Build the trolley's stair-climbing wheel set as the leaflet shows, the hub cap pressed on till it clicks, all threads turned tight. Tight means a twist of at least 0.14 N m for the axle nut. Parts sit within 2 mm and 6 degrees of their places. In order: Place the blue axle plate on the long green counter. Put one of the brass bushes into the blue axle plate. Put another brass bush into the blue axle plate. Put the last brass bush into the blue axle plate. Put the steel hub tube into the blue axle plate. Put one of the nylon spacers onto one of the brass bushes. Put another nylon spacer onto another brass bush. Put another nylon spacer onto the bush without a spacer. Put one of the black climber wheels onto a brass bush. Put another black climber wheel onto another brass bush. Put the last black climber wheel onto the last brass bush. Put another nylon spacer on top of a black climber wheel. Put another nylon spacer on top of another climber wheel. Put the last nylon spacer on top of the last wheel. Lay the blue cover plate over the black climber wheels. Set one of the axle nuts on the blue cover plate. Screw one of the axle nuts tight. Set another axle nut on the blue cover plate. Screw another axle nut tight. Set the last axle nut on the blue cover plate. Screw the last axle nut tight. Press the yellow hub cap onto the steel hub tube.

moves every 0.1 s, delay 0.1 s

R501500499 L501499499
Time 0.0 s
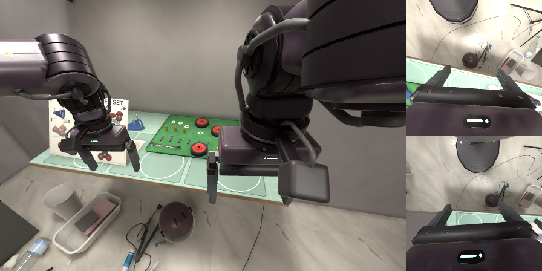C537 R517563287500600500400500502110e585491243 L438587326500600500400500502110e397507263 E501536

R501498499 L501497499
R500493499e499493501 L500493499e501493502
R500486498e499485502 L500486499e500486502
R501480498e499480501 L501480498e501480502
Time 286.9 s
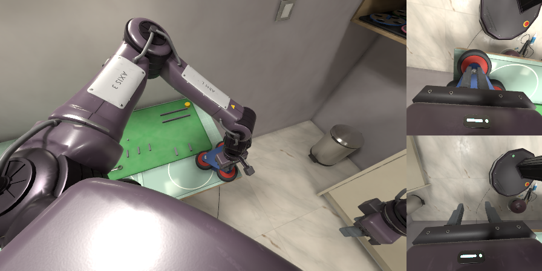C555 R600630262499600501409500458050e622540194 L524659318500600500408500461012e467544335 E530554

L499501500500509500500
L499501500500508500500
L499501500500508500500
L499501499500507500500
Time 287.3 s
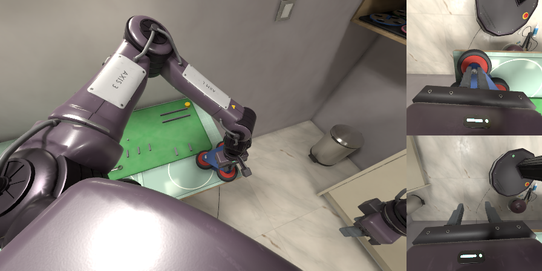C555 R600630262499600501409500458050e622540194 L524659319500600500404500473012e468543334 E530554

hold
hold
L499501499500501500512
hold
hold
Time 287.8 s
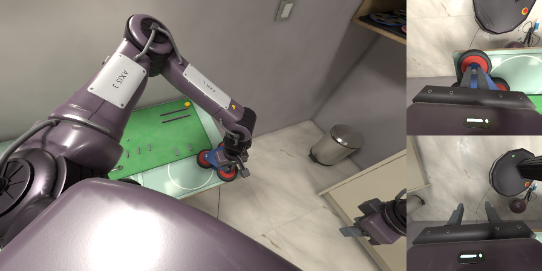C555 R600630262499600500409500458050e622540194 L524659319500600500402500479012e468543334 E530554

hold
hold
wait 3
L499501499
hold
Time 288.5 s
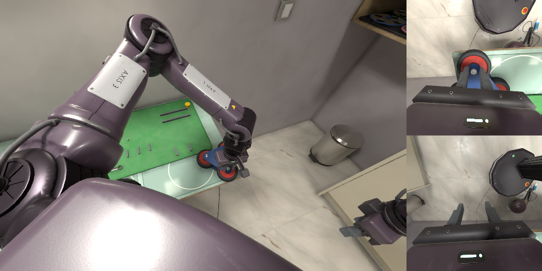C555 R600630262499600501409500458050e622540194 L524659318500600500402500479024e468543334 E530554

hold
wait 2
L498487500
L493474501500499500500
L479471505500492499500
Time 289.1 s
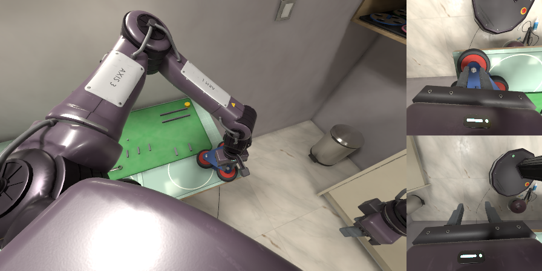C555 R600630261499600500409500458050e621540194 L523655318500600500402500479024e467541334 E530554

L463476510500485500504
L453486513500480500500
L450496514500478500500e443510500
L450500514500476500500e437523496
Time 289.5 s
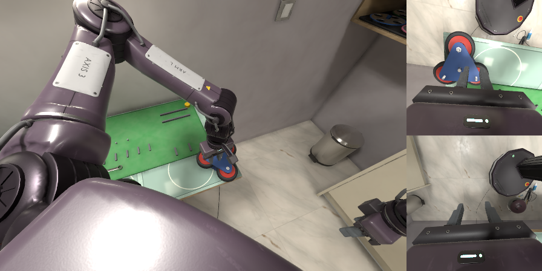C555 R600630262499600501409500458050e622540194 L507647323500600500410500456024e450535335 E530554

L449501514499474500500e437525489
L448501514500473500500e440520482
L448501514500472501500
L449501513500470501500
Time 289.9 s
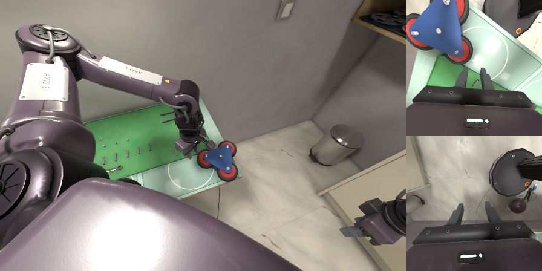C555 R600629261499600500409500458050e622540194 L484647330500600500435500424028e421544330 E530554

L450501515501469500500
L450501514500469500500
L449500514500468500500
L450500514500468501500
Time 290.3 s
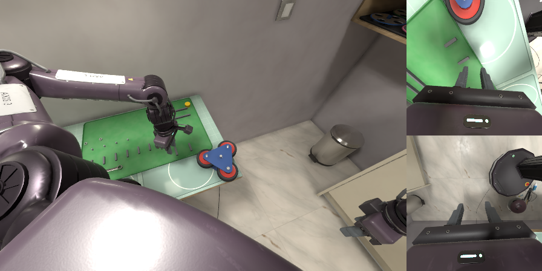C555 R601629262499600500409500458050e622540194 L462648337501600500478500403028e400549316 E530554

L450501514500468501500
L450501514500467500500
L449501514500467500500
L450501514500467501500
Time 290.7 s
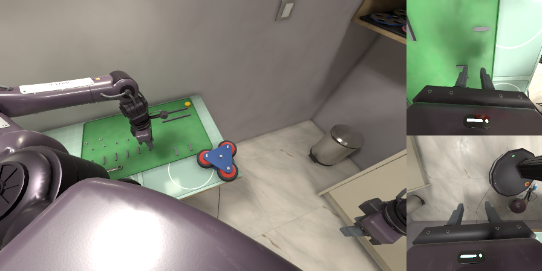C555 R601629262499600500409500458050e622540194 L440648343501600499529499404028e387554300 E530554

L450500513500468501500
L450500513501469501500e493498485
L450500514501469501500
L450500514500469500500
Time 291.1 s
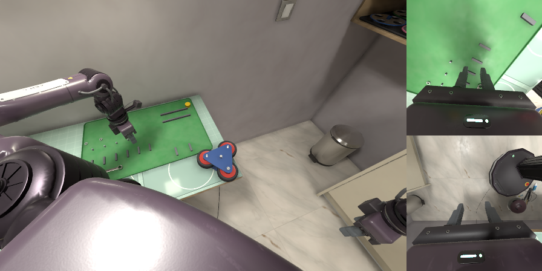C555 R601630262499600500409500458050e622540194 L417649350500600500571500430028e383556290 E530554

L451500514500470500500
L451500514501472501500
L450500513501474501500
L451500513500475500500e504501509
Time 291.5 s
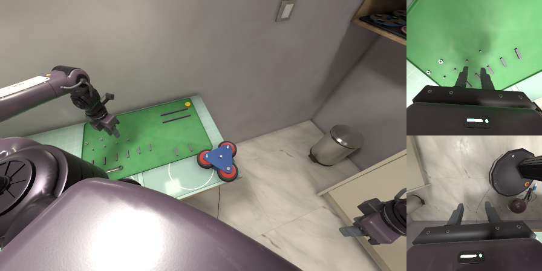C555 R601630262499600500409500458050e623540194 L395650357500600500595500468028e382556288 E530554

L452502513500477500500e506501514
L456506512500480501500
L462511510500484501500
L475514507501489501500
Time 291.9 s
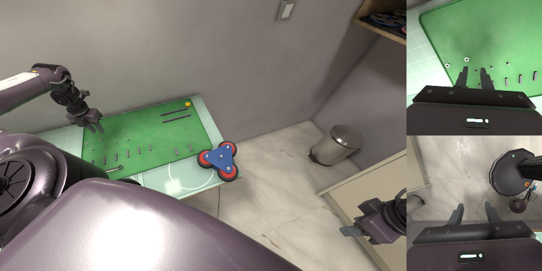C555 R601629262500600500409500458050e623540194 L374652363501600499600499502028e385555294 E530554

L487515503501493501500
L495510499
L499503498500499500500
hold
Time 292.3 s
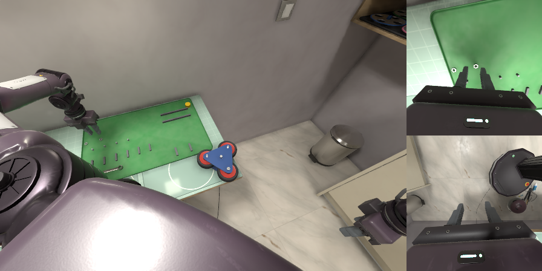C555 R601630262500600500409500458050e623540194 L369658364500600500599500511028e388554300 E530554

hold
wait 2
L502498499
L503498498
hold
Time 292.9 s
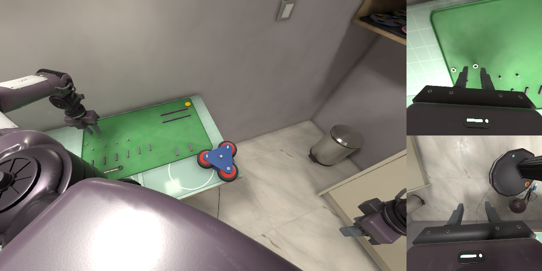C555 R601630262500600500409500458050e623540194 L369658364500600500599500511028e388554300 E530554

hold
L501499499
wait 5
L501508496501499500500
L502517493
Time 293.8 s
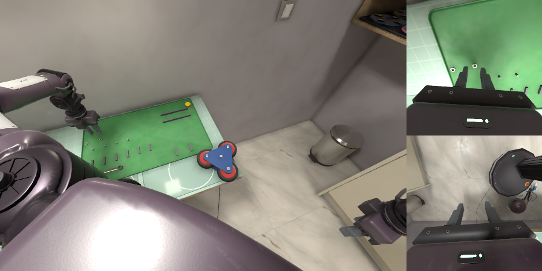C555 R601630262500600500409500458050e623540194 L370658364500600500599500511028e388554300 E530554

L502519494500499500500
L502517498
L501513499
L500509498
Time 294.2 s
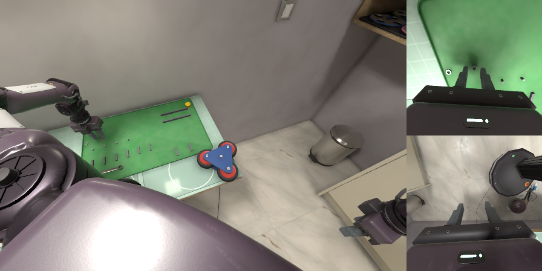C555 R601630262500600500409500458050e623540194 L370666363500600500599500513028e389555302 E530554

hold
hold
hold
hold
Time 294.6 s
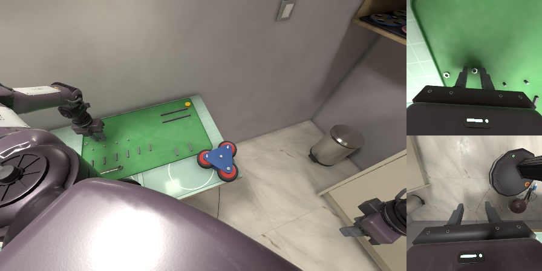C555 R601630262500600500409500458050e623540194 L370669362500600500599500513028e390555303 E530554

L501499499500500500472
hold
L500499499
hold
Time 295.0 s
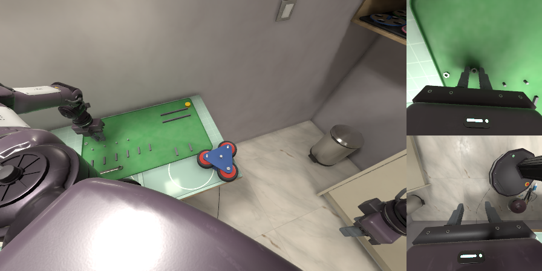C555 R601630262500600500409500458050e623540194 L370669362500600500599500513014e390555303 E530554

hold
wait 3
L501486499
L502471499
L506460497500498500500
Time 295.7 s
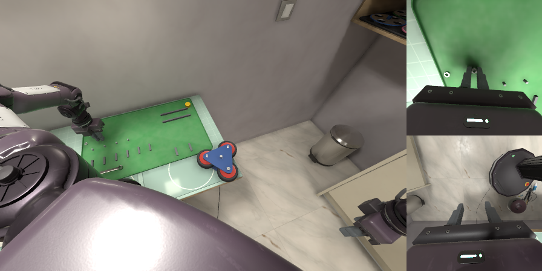C555 R601630262500600500409500458050e623540194 L370667363500600500599500512012e389555302 E530554

L515457496500495500500
L530467495500490500500
L543480494499485500500
L550490494499481500500
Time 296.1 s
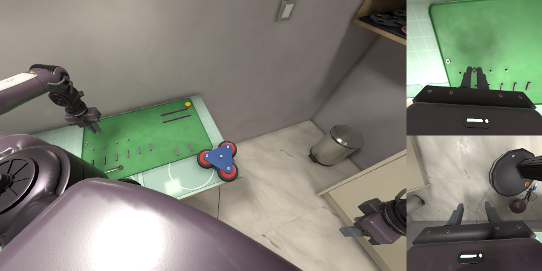C555 R601629262500600500409500458050e623540194 L377650362500600501598500521012e384555293 E530554

L553496494500480500500
L553498493500479500500
L552498493500477499500
L551498493500476499500
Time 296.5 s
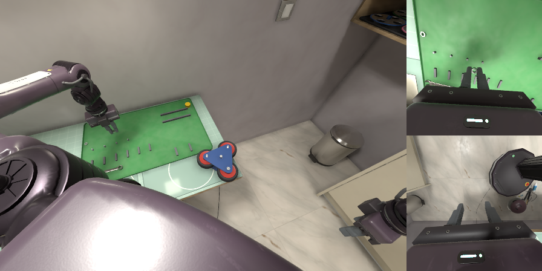C555 R601630262500600500409500458050e622540194 L400648359499600500587500549012e383555291 E530554

L551498493500475499500
L552497493500474500500
L552497493500473500500
L552498493500472499500
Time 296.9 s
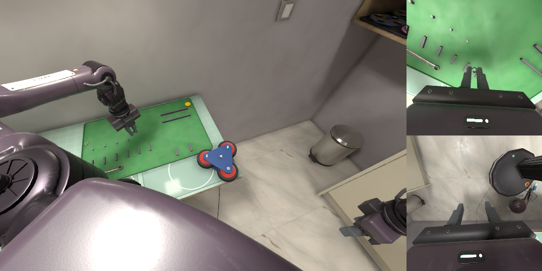C555 R601630262500600500409500458050e623540194 L423647357500600501562500578012e386554298 E530554

L551499493500472499500
L551498493499472500500
L551498494500472500500e525495531
Re500499502 L552498494500472499500e529492531
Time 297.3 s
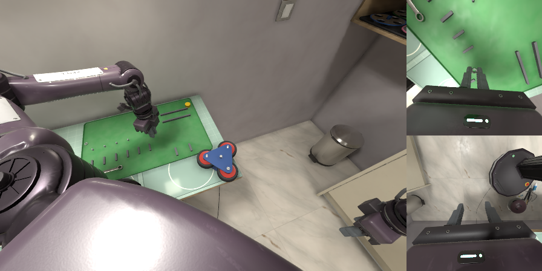C555 R601630262500600500409500458050e622540194 L446647354500600500524500597012e394553309 E530554

L552498493500472499500e531493530
L550497494500472500500e536496529
L551498493500473500500e539497528
L551498493500474500500
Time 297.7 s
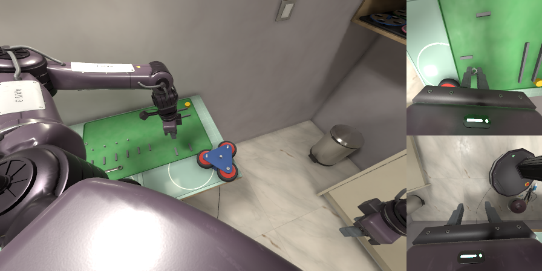C555 R601630262500600500409500458050e622540194 L469646352500600500481500598012e407550322 E530554

L551498494500474499500
L551498494500475499500
L550498493500476500500
L550498493500478500500e547503514
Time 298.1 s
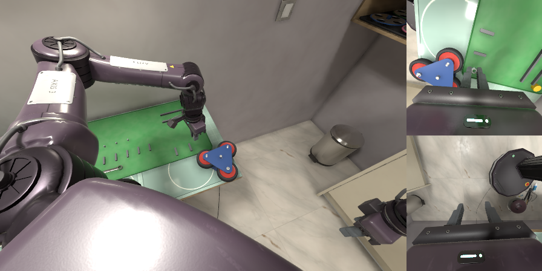C555 R600630261500600500409500458050e622540194 L492646349500600500445500583012e425550332 E530554

L551498494500479499500e548501509
L550499494500481499500e548500507
L547501494501483499500e548498504
Re500499503 L536506495501487500500e542497501
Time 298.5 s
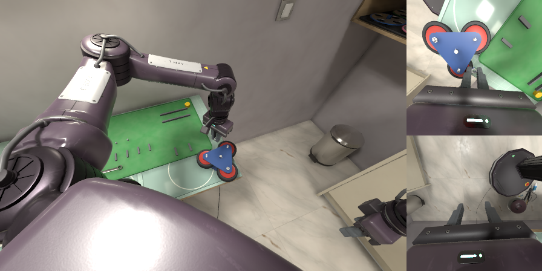C555 R600630261499600500409500458050e622540194 L515645346500600500421500561012e446551336 E530554

L524511496500492500500e530502500
L511513498500496499500
L501512500
L498512500
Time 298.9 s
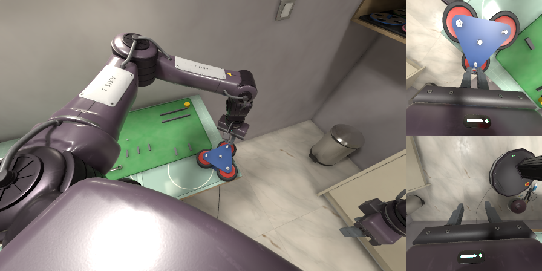C555 R600629261499600501409500458050e621539194 L526649345500600500413500550012e459551336 E530554

L498509500
L499505500
hold
L499499499
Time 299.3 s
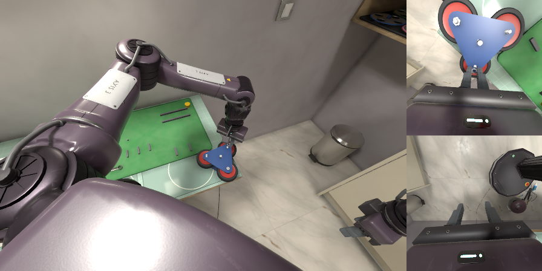C555 R600629261499600500409500458050e622540194 L527654345500600500413500550012e460554336 E530554

hold
hold
hold
L498499500
L497499500
